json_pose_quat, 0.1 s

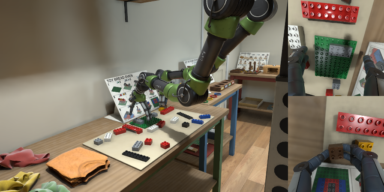R 685 -269 827, -1 2 -100, -23 97 2, 26, tips 0 -21 145, 12 22 147, -12 22 147. L 631 63 867, -1 0 -100, 100 -1 -1, 126, tips 0 75 146, 12 -74 147, -12 -74 147. Base. Camera -192 996 1317, 62 -74 -26, -77 -63 -4
{"right": {"position": [0.685, -0.269, 0.827], "rotation": [0.002, 0.118, -0.993, -0.010], "gripper": 0.026, "thumb": [0.000, -0.021, 0.145], "index": [0.012, 0.022, 0.147], "middle": [-0.012, 0.022, 0.147]}, "left": {"position": [0.631, 0.063, 0.867], "rotation": [0.003, -0.711, -0.703, 0.003], "gripper": 0.126, "thumb": [0.000, 0.075, 0.146], "index": [0.012, -0.074, 0.147], "middle": [-0.012, -0.074, 0.147]}, "base": [0.000, 0.000, 0.000]}

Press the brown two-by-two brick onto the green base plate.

{"right": {"gripper": 0.012, "thumb": [0.000, -0.008, 0.140], "index": [0.012, 0.009, 0.143], "middle": [-0.012, 0.009, 0.143]}, "left": {"position": [0.614, 0.062, 0.880], "rotation": [-0.041, -0.623, -0.781, -0.009]}}
